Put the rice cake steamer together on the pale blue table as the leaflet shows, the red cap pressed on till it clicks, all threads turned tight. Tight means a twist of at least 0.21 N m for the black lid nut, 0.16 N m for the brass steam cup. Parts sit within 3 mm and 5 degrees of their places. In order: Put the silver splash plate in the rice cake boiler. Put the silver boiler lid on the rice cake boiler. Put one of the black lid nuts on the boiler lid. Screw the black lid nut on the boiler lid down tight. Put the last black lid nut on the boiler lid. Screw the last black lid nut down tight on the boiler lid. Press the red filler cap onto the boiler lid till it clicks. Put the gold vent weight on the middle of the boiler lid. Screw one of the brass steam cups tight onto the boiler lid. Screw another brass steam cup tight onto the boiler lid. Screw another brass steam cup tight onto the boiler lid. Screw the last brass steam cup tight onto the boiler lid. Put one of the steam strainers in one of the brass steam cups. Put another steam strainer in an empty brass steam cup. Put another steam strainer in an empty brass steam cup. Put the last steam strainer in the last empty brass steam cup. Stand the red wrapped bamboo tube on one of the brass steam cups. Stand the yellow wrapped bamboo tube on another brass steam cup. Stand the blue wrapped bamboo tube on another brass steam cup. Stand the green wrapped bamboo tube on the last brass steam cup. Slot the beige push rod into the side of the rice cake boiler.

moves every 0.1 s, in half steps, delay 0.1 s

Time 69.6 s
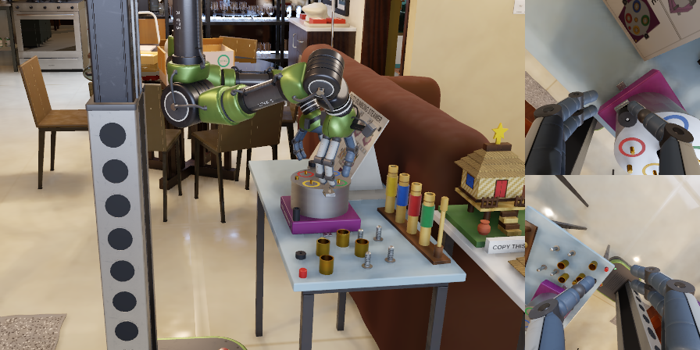C520 R541609553500600500437500423050t500466645i512533647m488533647e459578582 L538647695495600503581506441044t500533645i512471647m488471646e442578689

L499498467500498500500t500499500
L504500476498482498500t500496500
L506502485498466498500
L509502491499454496500t500497500
L509502493499452496500
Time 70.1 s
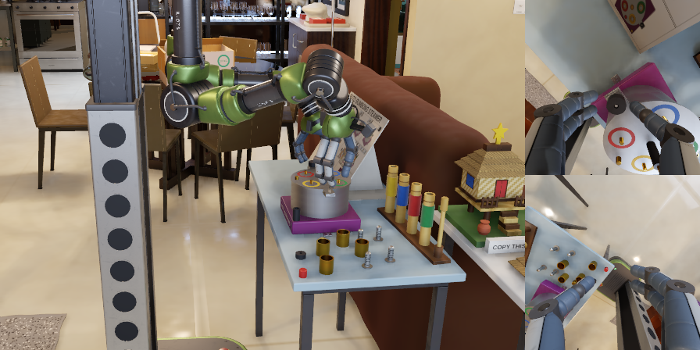C520 R541609553500600500437500423050t500466645i512533647m488533647e459578582 L539647690495600503587506451043t500532646i512471647m488471646e441578690

L507502495499464496500
hold
hold
hold
hold
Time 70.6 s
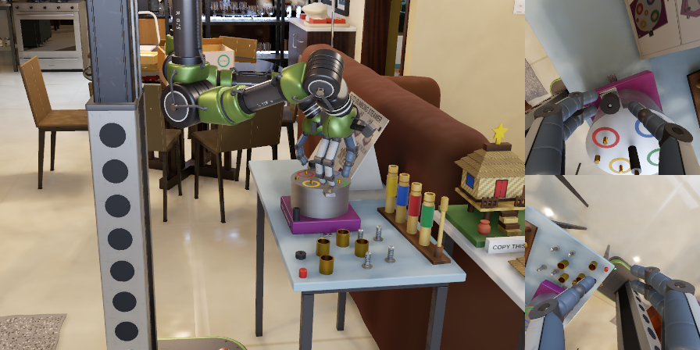C520 R541609553500600500437500423050t500466645i512533647m488533647e459578582 L540648689497600501595504468042t500531646i512471647m488471646e440578690

Lt500495499i500504500m500503500
Lt500494499i500505500m500504500
Lt500495500i500505500m500504500
Lt500496500i500505500m500504500
Lt500496500i500505500m500504500
Lt500495500i500505500m500504500
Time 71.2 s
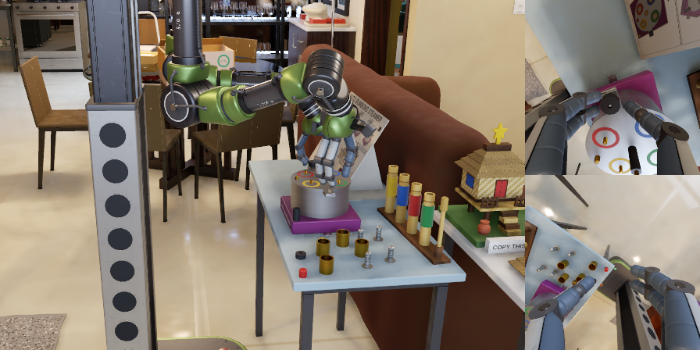C520 R541609553500600500437500423050t500466645i512533647m488533647e459578582 L540648689497600501595503468030t500524645i512478647m488476646e440578690

Lt500496500i500505500m500504500
L498498500500502500500t500496500i500501500m500504500
L498498500500522500500t500496500i500500499m500504500
L498498500500544500500t500496500m500504500
L498498500500560500500t500496499i500505499m500502500
